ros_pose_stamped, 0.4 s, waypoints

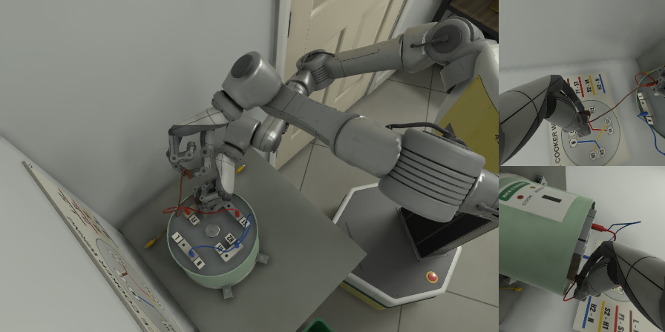R 770 -74 922, 91 19 -37, -19 98 4, 0, tips 18 42 121, 19 62 122, 7 48 68, -11 47 60. L 753 -39 1163, 31 75 -59, -93 38 0, 0, tips 18 -39 122, 19 -62 124, 7 -48 72, -11 -45 64. Base. Camera 682 291 1820, -7 -44 -90, -98 21 -2
right_pose: {position: {x: 0.7703, y: -0.0737, z: 0.9218}, orientation: {x: -0.068, y: 0.825, z: 0.070, w: 0.556}}
right_gripper: {position: 0.0000}
right_thumb: {thumb_x: 0.0183, thumb_y: 0.0420, thumb_z: 0.1213}
right_index: {index_x: 0.0191, index_y: 0.0615, index_z: 0.1219}
right_middle: {middle_x: 0.0069, middle_y: 0.0485, middle_z: 0.0678}
right_ring: {ring_x: -0.0109, ring_y: 0.0466, ring_z: 0.0605}
left_pose: {position: {x: 0.7531, y: -0.0389, z: 1.1631}, orientation: {x: -0.497, y: 0.739, z: 0.254, w: 0.378}}
left_gripper: {position: 0.0000}
left_thumb: {thumb_x: 0.0177, thumb_y: -0.0389, thumb_z: 0.1222}
left_index: {index_x: 0.0189, index_y: -0.0616, index_z: 0.1239}
left_middle: {middle_x: 0.0071, middle_y: -0.0477, middle_z: 0.0721}
left_ring: {ring_x: -0.0108, ring_y: -0.0452, ring_z: 0.0640}
base: {forward: 0.0000, left: 0.0000, turn_left: 0.000}

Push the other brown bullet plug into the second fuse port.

right_pose: {position: {x: 0.7722, y: -0.0731, z: 0.9201}, orientation: {x: -0.067, y: 0.827, z: 0.070, w: 0.554}}
right_thumb: {thumb_x: 0.0233, thumb_y: 0.0762, thumb_z: 0.1005}
right_index: {index_x: 0.0271, index_y: 0.0289, index_z: 0.0974}
right_middle: {middle_x: 0.0069, middle_y: 0.0478, middle_z: 0.0680}
right_ring: {ring_x: -0.0109, ring_y: 0.0459, ring_z: 0.0608}
left_pose: {position: {x: 0.7556, y: -0.0387, z: 1.1616}, orientation: {x: -0.496, y: 0.739, z: 0.254, w: 0.377}}
left_gripper: {position: 0.0005}
left_thumb: {thumb_x: 0.0167, thumb_y: -0.0418, thumb_z: 0.1212}
left_index: {index_x: 0.0194, index_y: -0.0581, index_z: 0.1224}
left_middle: {middle_x: 0.0071, middle_y: -0.0478, middle_z: 0.0723}
left_ring: {ring_x: -0.0109, ring_y: -0.0450, ring_z: 0.0634}
